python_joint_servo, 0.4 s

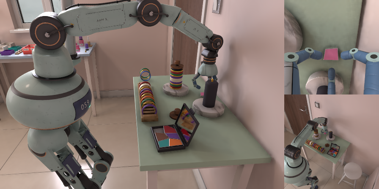R joints -27 70 45 -4 60 46, 589 314 32, -1 -1 -100, 96 -29 0, 47, tips 0 -31 133, 27 16 133, -27 16 133. Torso joints 287. Base. Camera 480 -665 494, -20 86 -46, 98 22 -2
arm.servo_j([-0.472, 1.216, 0.779, -0.071, 1.045, 0.795])
arm.gripper.move(0.047)
arm.move_thumb(0.000, -0.031, 0.133)
arm.move_index(0.027, 0.016, 0.133)
arm.move_middle(-0.027, 0.016, 0.133)
torso.move(0.287)
base.move(0.000, 0.000, 0.000)

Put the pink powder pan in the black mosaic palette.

arm.servo_j([-0.469, 1.251, 0.760, -0.062, 1.023, 0.797])
arm.move_index(0.028, 0.015, 0.132)
arm.move_middle(-0.026, 0.015, 0.133)
